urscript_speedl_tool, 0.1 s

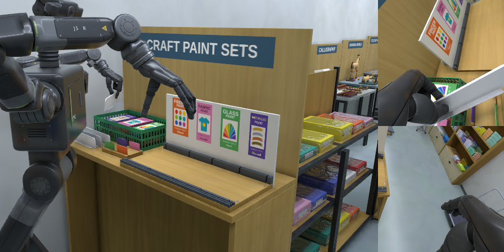R -52 208 889, 0 100 0, 100 0 4, 96, tips 15 -12 123, 21 106 124, 4 106 125, -13 107 122, -28 104 102. L -363 330 1770, -1 100 5, -100 -1 4, 0, tips 15 -41 124, 16 -54 126, 7 -45 63, -10 -43 56, -22 -42 51. Base. Camera 613, 0 26 97, 100 -2 0

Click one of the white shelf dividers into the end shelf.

speedl(in_tool([-0.006, 0.004, 0.002, 0.00, 0.00, 0.00]), a=5) # right
rq_move(0) # right
set_thumb([0.000, 0.000, 0.000]) # right
set_index([0.000, 0.000, 0.000]) # right
set_middle([0.000, 0.000, 0.000]) # right
set_ring([0.000, 0.000, 0.000]) # right
set_little([0.000, 0.000, 0.000]) # right
speedl(in_tool([0.005, -0.004, -0.003, 0.00, 0.00, 0.00]), a=5) # left
rq_move(255) # left
set_thumb([0.000, 0.000, 0.000]) # left
set_index([0.000, 0.000, 0.000]) # left
set_middle([0.000, 0.000, 0.000]) # left
set_ring([0.000, 0.000, 0.000]) # left
set_little([0.000, 0.000, 0.000]) # left
set_base([0.056, -0.025, -0.48])
